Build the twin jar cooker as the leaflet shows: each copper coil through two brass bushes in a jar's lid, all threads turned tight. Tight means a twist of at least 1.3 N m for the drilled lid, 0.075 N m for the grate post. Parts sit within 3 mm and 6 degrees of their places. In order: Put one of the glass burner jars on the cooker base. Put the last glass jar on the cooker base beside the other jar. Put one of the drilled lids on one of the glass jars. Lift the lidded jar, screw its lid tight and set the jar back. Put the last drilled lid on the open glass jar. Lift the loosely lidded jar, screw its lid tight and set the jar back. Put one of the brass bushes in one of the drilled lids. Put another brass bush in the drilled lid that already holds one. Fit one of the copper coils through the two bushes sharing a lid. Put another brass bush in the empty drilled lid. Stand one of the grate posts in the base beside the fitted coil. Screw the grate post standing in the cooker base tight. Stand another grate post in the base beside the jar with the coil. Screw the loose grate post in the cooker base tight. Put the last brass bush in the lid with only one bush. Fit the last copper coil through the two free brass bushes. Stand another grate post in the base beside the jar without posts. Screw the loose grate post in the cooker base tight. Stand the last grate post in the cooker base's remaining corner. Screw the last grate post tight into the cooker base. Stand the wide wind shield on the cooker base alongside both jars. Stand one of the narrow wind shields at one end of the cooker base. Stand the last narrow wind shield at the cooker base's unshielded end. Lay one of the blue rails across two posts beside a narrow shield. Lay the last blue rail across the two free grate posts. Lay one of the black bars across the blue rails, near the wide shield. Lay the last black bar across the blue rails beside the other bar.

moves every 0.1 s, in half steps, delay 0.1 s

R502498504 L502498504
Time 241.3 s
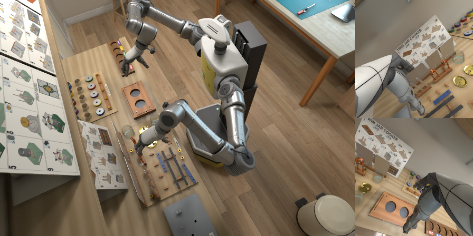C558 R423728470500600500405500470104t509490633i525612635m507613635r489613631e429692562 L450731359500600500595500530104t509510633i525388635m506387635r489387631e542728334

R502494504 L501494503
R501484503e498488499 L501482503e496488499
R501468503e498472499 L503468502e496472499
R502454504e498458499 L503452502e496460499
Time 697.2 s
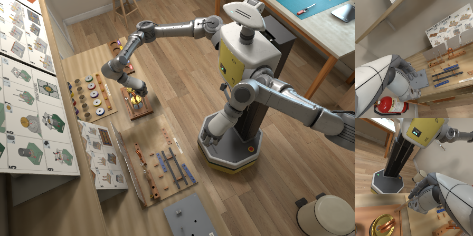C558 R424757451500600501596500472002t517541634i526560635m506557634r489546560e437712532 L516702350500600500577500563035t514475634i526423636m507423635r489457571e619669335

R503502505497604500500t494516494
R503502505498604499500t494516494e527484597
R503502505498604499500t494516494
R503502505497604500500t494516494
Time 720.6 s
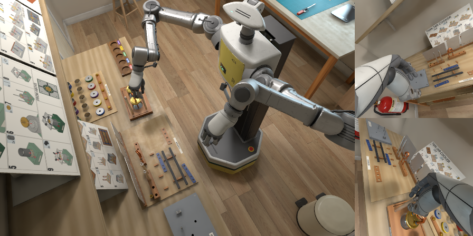C558 R424758451500600502468502405017t516535634i526569635m506567635r489545565e445703562 L516702351500600500577500563035t514475634i526423636m507423635r489457571e619669335

R499496502498398499500m500499500r500498504
R503494500497396497500
R504496498497394497500
R504496498500394497500e469524404
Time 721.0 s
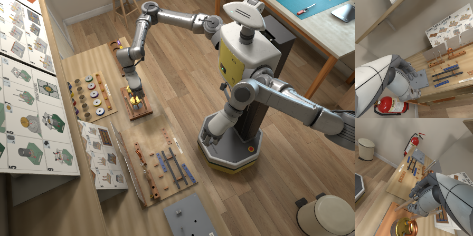C558 R423758452499600501537501407016t516535634i526567635m507567635r489543571e442703555 L516702351500600500577500563035t514475634i526423636m507423635r489457571e619669335

R504496498501396498500
R504494498501394498500
R506496500501394498500e484508391
R506496500501420498500
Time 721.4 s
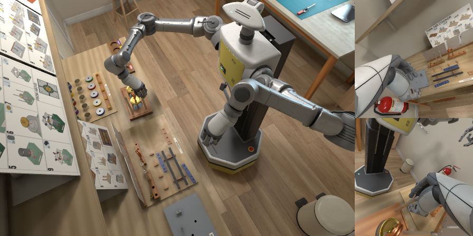C558 R423757452499600499589501455016t516535634i526567635m507567635r489543571e437708537 L516702351500600500577500563035t514475634i526423636m507423635r489457571e619670335

R503496500501460498500
R503498503
hold
Rt500499500
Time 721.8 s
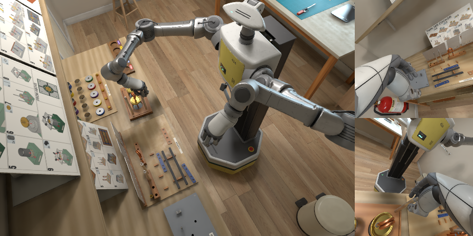C558 R424757451500600500599500489016t516535634i526567635m507567635r489543571e436708527 L516702350500600500577500563035t514475634i526423636m507423635r489457571e619669335

Rt500503500i500496500m500497500
R502498501500504500500t501504500i500495500m500496500
R502498501500506500500i500495500m500496500
R500498503500508500500t501504500i500495500m500495500
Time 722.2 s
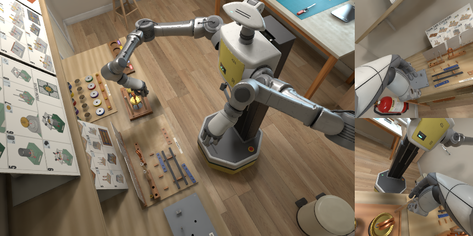C558 R423757451500600500599500488010t516537634i526563635m507563635r489543571e436708528 L516702350500600500577500563035t514475634i526423636m507423635r489457571e619669335

R500498503500508500500i500495500m500495500
R503498503500508500500t500499500i500494500m501500500
R503498503500508500500t500505498i499497499m500497498
R500500503500508500500t502516495i498494497m499492496r500501498
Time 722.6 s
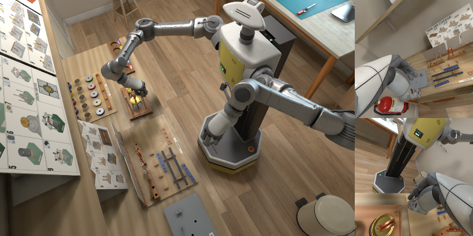C558 R424757451500600500598500482006t516537634i526558636m507562636r489543571e436708529 L516702350500600500577500563035t514475634i526423636m507423635r489457571e619669335

R500500503500532500500t502519494i498494497m499491496r500500497
R500498503499574502500t502517494i498493497r500500497e508494568
R502498504499604502500t501516494i498492496r500500497
R502498504497614500500t502518493i497490496m499490495r500500497e525480606
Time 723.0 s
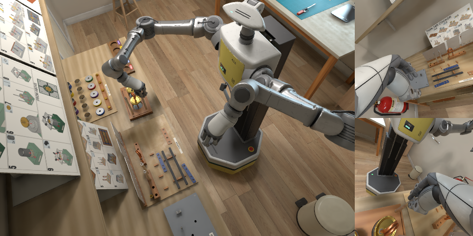C558 R423757451500600501591501459003t517541634i526558635m507560635r489543568e437707535 L516702350500600500577500563035t514475634i526423636m507423635r489457571e619669335

R502498504497614500500t502521492i497489496m499489495r500500497
R500498503497616500500t502523491i497488495m500488494r500501497
R500498503499612502500t502522491r500501497
R502498501497606503500t502522491r500501497
